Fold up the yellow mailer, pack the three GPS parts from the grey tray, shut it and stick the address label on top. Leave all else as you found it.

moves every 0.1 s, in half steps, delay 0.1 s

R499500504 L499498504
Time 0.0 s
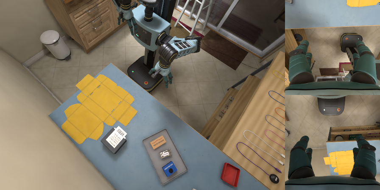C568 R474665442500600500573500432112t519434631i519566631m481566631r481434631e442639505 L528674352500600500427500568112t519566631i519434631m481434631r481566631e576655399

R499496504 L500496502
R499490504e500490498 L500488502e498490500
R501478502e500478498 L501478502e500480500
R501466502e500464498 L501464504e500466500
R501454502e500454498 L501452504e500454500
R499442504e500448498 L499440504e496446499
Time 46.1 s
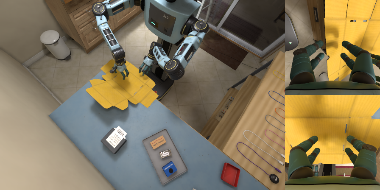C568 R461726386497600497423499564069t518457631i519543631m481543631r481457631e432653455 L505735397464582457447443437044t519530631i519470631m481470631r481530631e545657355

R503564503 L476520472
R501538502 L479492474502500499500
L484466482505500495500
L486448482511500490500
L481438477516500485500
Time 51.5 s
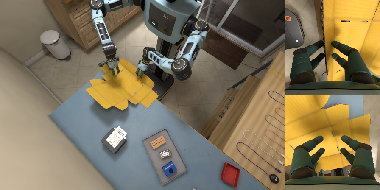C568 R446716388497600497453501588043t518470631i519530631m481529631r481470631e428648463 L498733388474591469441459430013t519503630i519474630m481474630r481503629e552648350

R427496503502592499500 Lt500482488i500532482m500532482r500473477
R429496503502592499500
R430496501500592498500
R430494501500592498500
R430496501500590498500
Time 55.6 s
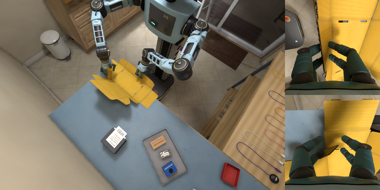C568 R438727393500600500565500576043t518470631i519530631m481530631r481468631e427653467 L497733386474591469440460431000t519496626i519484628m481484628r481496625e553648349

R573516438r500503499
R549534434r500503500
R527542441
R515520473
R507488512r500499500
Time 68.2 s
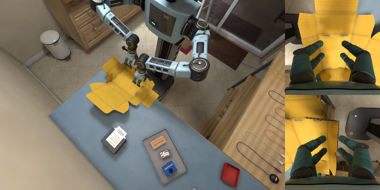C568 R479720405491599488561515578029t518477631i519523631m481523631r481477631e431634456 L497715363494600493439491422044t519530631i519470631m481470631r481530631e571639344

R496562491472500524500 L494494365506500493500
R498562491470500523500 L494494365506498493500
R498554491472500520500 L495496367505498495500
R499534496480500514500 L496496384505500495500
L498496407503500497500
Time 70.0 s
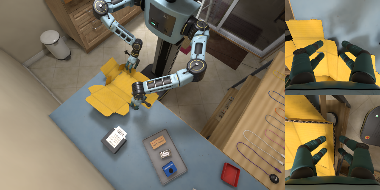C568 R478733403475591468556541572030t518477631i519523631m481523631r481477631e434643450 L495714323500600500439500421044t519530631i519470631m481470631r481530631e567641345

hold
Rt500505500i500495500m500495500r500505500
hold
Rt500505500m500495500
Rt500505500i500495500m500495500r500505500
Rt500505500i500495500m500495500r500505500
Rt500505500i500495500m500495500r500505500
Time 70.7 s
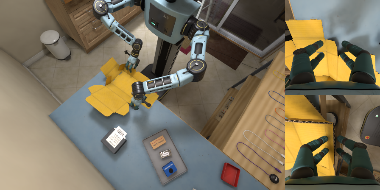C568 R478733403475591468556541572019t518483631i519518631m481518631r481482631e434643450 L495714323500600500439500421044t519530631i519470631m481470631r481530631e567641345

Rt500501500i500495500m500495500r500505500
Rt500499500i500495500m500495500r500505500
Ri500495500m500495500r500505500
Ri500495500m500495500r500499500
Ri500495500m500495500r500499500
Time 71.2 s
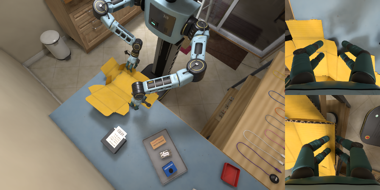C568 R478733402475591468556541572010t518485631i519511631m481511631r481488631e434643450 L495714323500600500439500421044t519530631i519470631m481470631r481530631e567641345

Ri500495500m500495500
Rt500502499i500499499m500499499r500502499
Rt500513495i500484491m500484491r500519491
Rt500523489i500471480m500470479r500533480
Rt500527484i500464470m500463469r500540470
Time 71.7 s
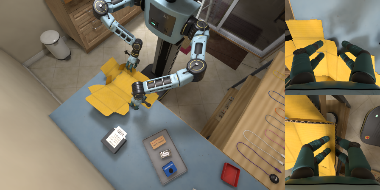C568 R478733403475591468556541572001t518487630i519505630m481505630r481489631e434643450 L495714323500600500439500421044t519530631i519470631m481470631r481530631e567641345

hold
Rt500523486
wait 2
R507500506502504500500
R515500508502508500500
R520500509500510500500e513506482
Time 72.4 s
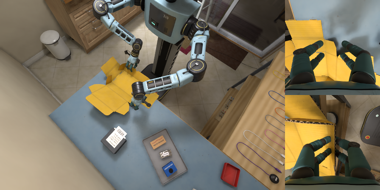C568 R478733402475591468556541572000t518491629i519504629m481504630r481491630e434643450 L495714323500600500439500421044t519530631i519470631m481470631r481530631e567641345

R522500510500510500500
R517500508500508500500
hold
hold
hold
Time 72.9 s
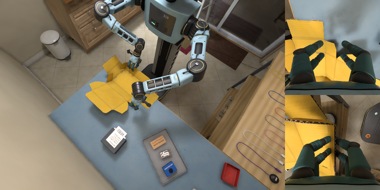C568 R481733404473591469561541568000t518491629i519504629m481504630r481491630e436644448 L495714323500600500439500421044t519530631i519470631m481470631r481530631e567641345

hold
L500520502500502500500
L498542500
L494576499500504500500
L494594501500506500500
L499594512
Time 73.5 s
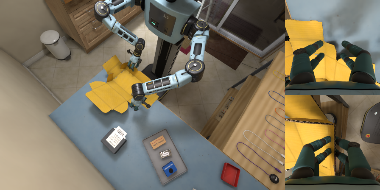C568 R481732404473591469561541568000t518491629i519504629m481504629r481491630e436644447 L495719323500600500438500422044t519530631i519470631m481470631r481530631e566644345

L506578526500506502500
L520540546
L526504564
L525478576
L514466586
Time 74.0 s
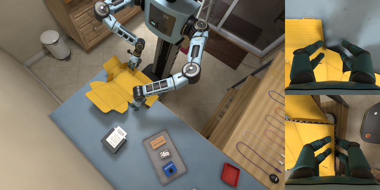C568 R481733404473591470561541568000t518491629i519503629m481504630r481491630e436644447 L496732328500600500435500424044t519530631i519470631m481470631r481530631e566649345

L497464588
L481466588500500498500e483478502
L462476581r500497499e463484507
L447488575
L435508562
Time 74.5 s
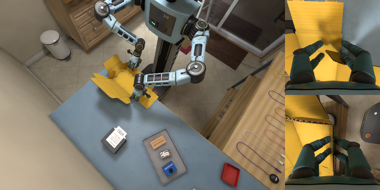C568 R481733404473591470561541568000t518491629i519503629m481503629r481491630e436644447 L496726344499600500436499423044t519530631i519470631m481470631r481531631e568645345

L432524549
L435538529r500499500
L447542514
L477516509
L512484509r500501501
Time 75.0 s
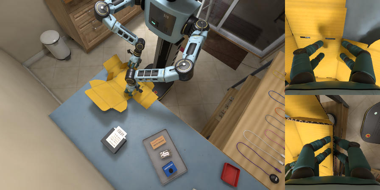C568 R481732404472591470561541568000t518491629i519503629m481503629r481491630e436644447 L483730353501600500436500424044t519530631i519470631m481470631r481528630e554648349

R502502500 L559464504
Rt500522488 L596460493r500502501
L622470480
L633478469
L638482468
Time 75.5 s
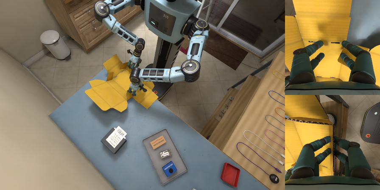C568 R481733404472591469561541568000t518491629i519503629m481503629r481491630e436644447 L493726352499600499435499424044t519530631i519470631m481470631r481529631e565645345

L638480474
Re500502500 L634474500e629480505
L625472528e622482513
L612484562e602490519
L593504582
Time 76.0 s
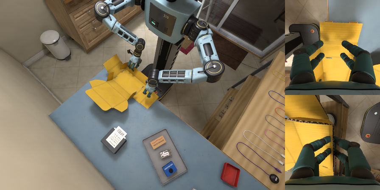C568 R481733404472591470561541568000t518491629i519503629m481503629r481491630e436644447 L519722349499600499435499424044t519530631i519470631m481470631r481530632e592641344

L559538580
L522564563
L486568534
L459550508
L439518487
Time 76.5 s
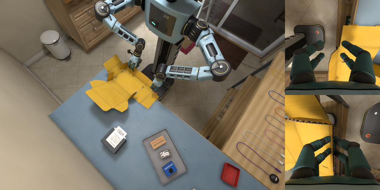C568 R482732404472591470561541568000t518491629i519503629m481503629r481491630e436644447 L530729362500600500435500424044t519530631i519470631m481470631r481530632e598644345

L428490476
L416472482
L409466494e419488495
L406470514e410488499
L406476531
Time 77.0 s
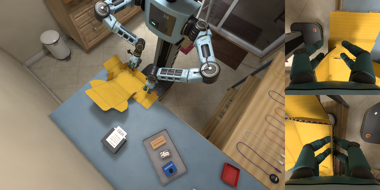C568 R481732404472591470561541568000t518491629i519503629m481503629r481491630e436644447 L516729359500600500435500424044t519530631i519470631m481469631r481530632e585644343

L415490551
L427502564
L451518573
Rr500538469 L475526568
L489514536
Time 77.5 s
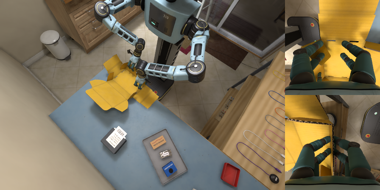C568 R481733404472591470561541568000t518491629i519503629m481503629r481491630e436644447 L500727367500600500435500424044t519530631i519470631m481471631r481530632e567644345

L492494498
L497480454
L504476423
L517478405
L529480400
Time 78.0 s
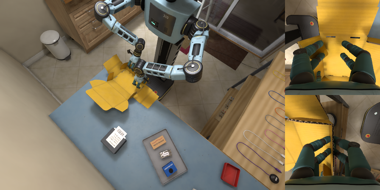C568 R481733404473591470561541568000t518491629i519503629m481503629r481491630e436644447 L498727367500600500435500424044t519530631i519470631m481471631r481530632e566645345

L544478404
L556474413
L556474429e561482494
L548478446
L533486467
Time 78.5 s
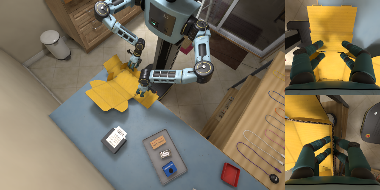C568 R481733404472591470561541568000t518491629i519503629m481503629r481491630e436644447 L506722348500600500436500424044t519530631i519470631m481471631r481530632e579643343

hold
hold
hold
hold
L510498502500512508500t500506500i500494500m500494500r500506500
L519498505498528518500m500493500
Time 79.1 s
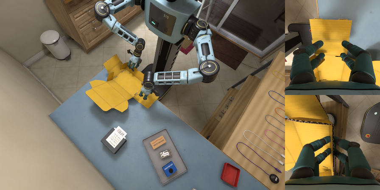C568 R481733404472591470561541568000t518491629i519503629m481503629r481491630e436644447 L510721344500600500435500424044t519530631i519470631m481471631r481530632e583641343

L535500507497546530500
L547502509497560538500
L553502509497568545500
L555502509496574549500
L555502509496574550500
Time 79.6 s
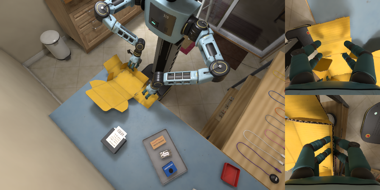C568 R481733404472591470561541568000t518491629i519503629m481503629r481491630e436644447 L516721344481598501417485446055t519536631i519464631m481464631r481535631e599643346

L556502507496574550500
L556502507496574549500
L554502507496576550500
L552504507496576550500
L552504507496576550500
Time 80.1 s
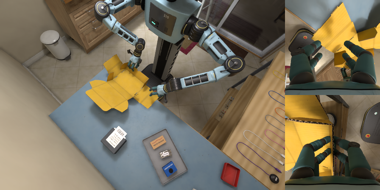C568 R481733404472591470561541568000t518491629i519503629m481503629r481491630e436644447 L526721346454587516411454492055t519536631i519464631m481464631r481535631e621645356

L552504505496574550500
L550502504496574550500
L544502505497564545500
L534500504497554536500
L521500505498534524500
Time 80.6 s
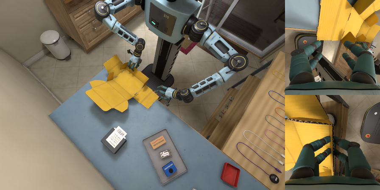C568 R481733404472591470561541568000t518491629i519503629m481503629r481491630e436644447 L536722348442570541438429532055t519536631i519464631m481464631r481536631e626646360

hold
hold
hold
hold
hold
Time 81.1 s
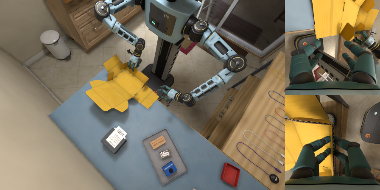C568 R481733404472591470561541568000t518491629i519503629m481503629r481491630e436644447 L539722348441564550451423541055t519536631i519464631m481464631r481536631e625647359

L499518504
L497538505
L494566507
L489580510
L479572520
L470550530498500500500e466518479
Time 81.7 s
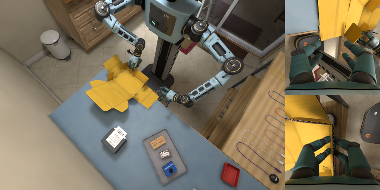C568 R481733404472591470561541568000t518491629i519503629m481503629r481491630e436644447 L538730349441564550451423541055t519536631i519464631m481464631r481536631e621649357

L467510533e481504487
L468474529
L469440519
L465420510
L451414498
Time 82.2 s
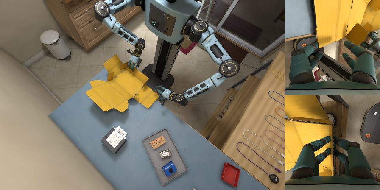C568 R481733404472591470561541568000t518491629i519503629m481503629r481491630e436644447 L532733354441564550451423541056t519536631i519464631m481464631r481536631e618650355

L435416486
L420424482499500498500
L409430484497500495500i500502500
L402436495493500494500
L400442506492500492500e429476464
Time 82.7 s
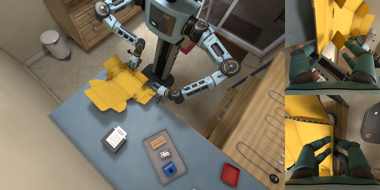C568 R481732404472591469561541567000t518491629i519503629m481502629r481490630e436644447 L520717351442565549450424542057t519536631i519462631m481464631r481536631e614647352

Rt500521488i500466472m500467472r500541467 L398452520491500494500i500503499
L399464535493500494500i500503499m500502500
Rt500519489 L403478552495500497500i500502500
Ri500464470r500542466 L408492566i500500501
Rm500467471r500541467 L415510572m500503501
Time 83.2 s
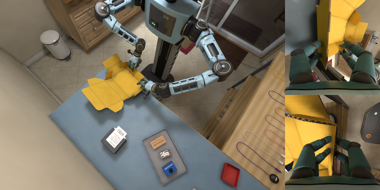C568 R481732404471591470562541567000t519492628i519505629m481502629r481489630e436644447 L500709355446570546446429545054t519536631i519465631m481462631r481536631e600643346

L418524573i500499500m500503501
L428536567
L442536554
L471516528
L499486504
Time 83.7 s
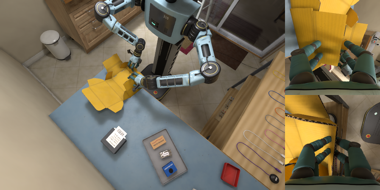C568 R481732404472591470561541567000t519492628i519505629m481502629r481489630e436644447 L485713367447571546446430546055t519536631i519464631m481465631r481536631e585644343

L525454481
L541430467498500500500e554464505
L548410462492500492500
L546402464485500484500
R501502502500498498500 L538410472482500479500
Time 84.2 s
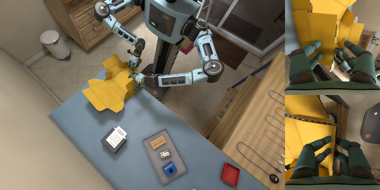C568 R481732404472591470561541568000t519492628i519504629m481502629r481490630e436644447 L488705364447572545445431547055t519536631i519464631m481464632r481536631e590640344

L528426478482500479500m500501499
L517450488m500500499
R500500502 Lm500499499
hold
Lm500499500
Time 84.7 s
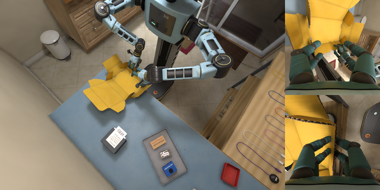C568 R481733404473591470561541568000t519492629i519504629m481502629r481490630e436644447 L494692360455581537438442553055t519536631i519464631m481465631r481536631e593631345

L502498500
hold
Rt500519490m500466470 L497506497493500494500t500495500i500505500m500505500r500495499
L489518487484500490500
L479536474470502480500t500495500i500505500r500495500
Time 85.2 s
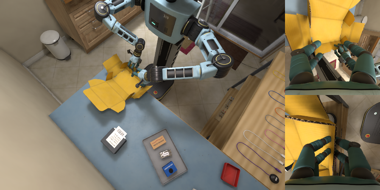C568 R481732404473591470561541568000t519491629i519504629m481502629r481490630e436644447 L494692359457583536437444554052t519534631i519466631m481466631r481534631e593631345

L468556461455502473500t500497500i500505500m500505500r500495500
L460568453445502466500t500491499i500514498m500514498r500486498
L455576448437502462500t500497499i500505499m500505499r500496499e362462518
L457570448439502464500t500501500i500498500m500498500r500502500
L464558454446500470500i500494501
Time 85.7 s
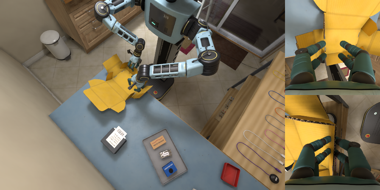C568 R481732404473591470561541568000t519491629i519504629m481502629r481490630e436644447 L488705350476597509430476567034t519526630i519476630m481476630r481524630e576626345

L473548467460500480500m500495501
L486542482474500488500e448518510
L496546493487500495500e473534500
Rr500541466 L500556500
L502560500
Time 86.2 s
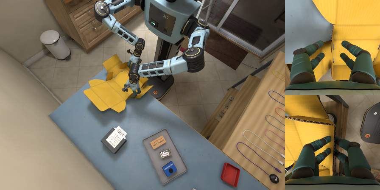C568 R481732404473591470561541568000t519491629i519504629m481502629r481490630e436644447 L484715344488599488429500570043t519530631i519470631m481470631r481529631e559626349

L501556502
L501542502
hold
hold
hold
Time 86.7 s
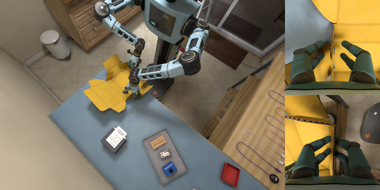C568 R481732404473591470561541568000t519491629i519504629m481502629r481490630e436644447 L484724344488599488429500570043t519530631i519470631m481470631r481529631e557632348

hold
Lt500492500i500508500
Lt500484500i500510500
Lt500484500i500510500
Lt500483499i500510500
Lt500488499i500511499
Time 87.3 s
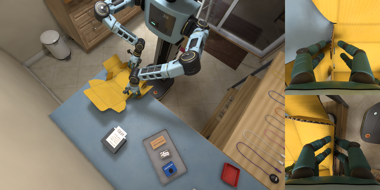C568 R481732404473591470561541568000t519491629i519504629m481502629r481490630e436644447 L484724344488598488429500570022t519517631i519478631m481470631r481529631e557632348

Li500511499
Li500511498
Li500508498
Li500512497
Lt499498498i500512496
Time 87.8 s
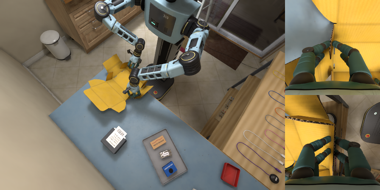C568 R481732404473591470561541568000t519491629i519504629m481502629r481490630e436644447 L484724344488598488429500570000t519506631i519490630m481470631r481529631e557632348

Lt499497498i500513496
Lt499495496i500514494
Lt500492496i500515492
Lt500489495
R500500500 L501500502
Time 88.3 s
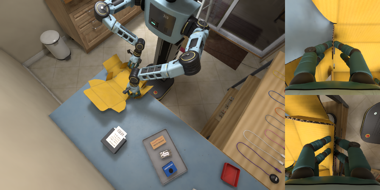C568 R481732404473591470561541568000t519491629i519504629m481502629r481490630e436644447 L484724344488598488429500570000t518508630i519494630m481470631r481529631e557632348

R496494493503504495500 L509500513495500505500e509502496
R489486485508508492500 L521502526489500510500e523504491
R486484482516508485500 L527504533486500513500e534506488
R486486482519506482500t499520489i501466471m501465469r501540465 L526504535486500515500e531506489
R487490486522504479500i501467472m501465469 L525506533486500513500e527510490
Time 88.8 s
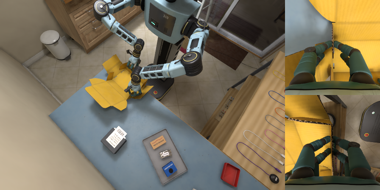C568 R480731402475593474564536568000t519490629i519503629m481503629r481491630e435643449 L486724347484597483428500570000t518508630i519494630m481470631r481530631e560632347

R489492487522502477500 L523508532486500513500e520512493
R488494489525502475500 L523512532489500512500e523518491
R490496489525502475500i501468473r501539466 L522516530489500512500t500497500i500502499e523522491
R491496487525502475500 L522518528489502512500t500495499i500504497e516528494
R491496487522502477500 L522520526489502512500t500493498i500506496e520532493
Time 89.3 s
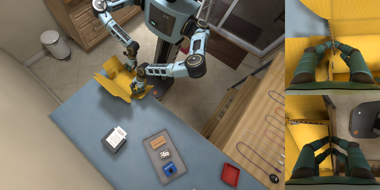C568 R478730401490599490569514571000t518489630i519502628m481504629r481491629e433641452 L490726352476594475428500570000t519508630i519493630m481470631r481530631e565634345

R489496487522502477500i501469474 L521522524486500513500t500491497i500510495
R490498489522500477500 L519522523489500512500t500490496i500513493
R492498492517500481500 L514518518491500510500t499490495i500515492
hold
R499498498503502495500 L507506506498500501500
